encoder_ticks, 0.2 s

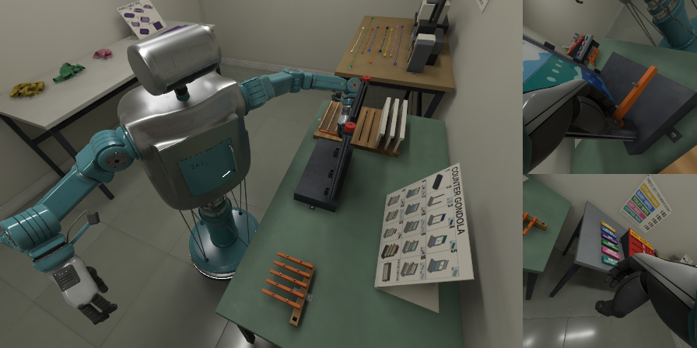R joints 6 64 31 135 68 -96 28, 396 -396 1021, 1 0 -100, 100 0 1, 38, tips 15 20 124, 24 74 125, 6 73 125. L joints -49 61 59 64 -61 88 60, 210 657 850, 21 7 -97, -46 89 -4, 5, tips 15 -37 124, 23 -57 125, 7 -57 125. Torso joints 267. Base. Camera 749 -169 1600, -57 36 -74, 58 81 -5
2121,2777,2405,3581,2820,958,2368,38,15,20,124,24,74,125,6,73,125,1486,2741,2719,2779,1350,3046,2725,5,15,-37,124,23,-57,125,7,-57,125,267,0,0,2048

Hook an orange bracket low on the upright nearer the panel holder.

2123,2780,2401,3581,2820,959,2371,38,14,20,124,24,74,125,6,73,125,1508,2749,2681,2755,1358,3039,2709,0,16,-54,118,23,-50,122,6,-46,120,267,0,0,2048
